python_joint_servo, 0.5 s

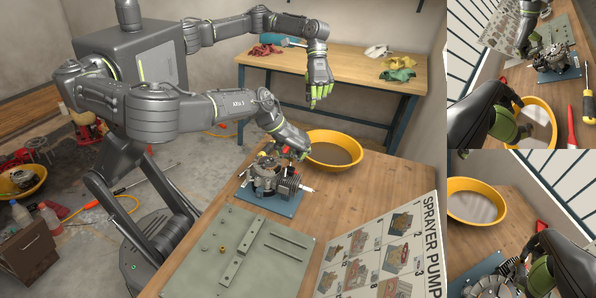R joints 98 17 -109 97 59 -53 71, 518 42 955, 0 4 -100, 91 42 2, 2, tips 17 34 106, 19 57 108, 7 45 63, -10 43 55, -22 42 51. L joints 96 66 -92 96 112 -62 -33, 493 274 1030, 0 1 -100, -50 86 1, 19, tips 15 -23 124, 15 -71 126, 6 -43 74, -10 -40 66, -21 -39 60. Torso joints 436. Base. Camera 671 -605 1476, -41 69 -60, 87 49 -2
right.servo_j([1.716, 0.302, -1.898, 1.696, 1.033, -0.916, 1.244])
right.gripper.move(0.002)
right.move_thumb(0.017, 0.034, 0.106)
right.move_index(0.019, 0.057, 0.108)
right.move_middle(0.007, 0.045, 0.063)
right.move_ring(-0.010, 0.043, 0.055)
right.move_little(-0.022, 0.042, 0.051)
left.servo_j([1.678, 1.146, -1.604, 1.680, 1.955, -1.075, -0.584])
left.gripper.move(0.019)
left.move_thumb(0.015, -0.023, 0.124)
left.move_index(0.015, -0.071, 0.126)
left.move_middle(0.006, -0.043, 0.074)
left.move_ring(-0.010, -0.040, 0.066)
left.move_little(-0.021, -0.039, 0.060)
torso.move(0.436)
base.move(0.000, 0.000, 0.000)

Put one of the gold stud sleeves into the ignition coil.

right.servo_j([1.683, 0.291, -1.924, 1.684, 0.983, -0.894, 1.275])
right.gripper.move(0.000)
right.move_thumb(0.017, 0.037, 0.105)
right.move_index(0.019, 0.053, 0.105)
right.move_middle(0.007, 0.045, 0.062)
right.move_ring(-0.010, 0.044, 0.055)
right.move_little(-0.021, 0.042, 0.051)
left.move_little(-0.021, -0.039, 0.059)
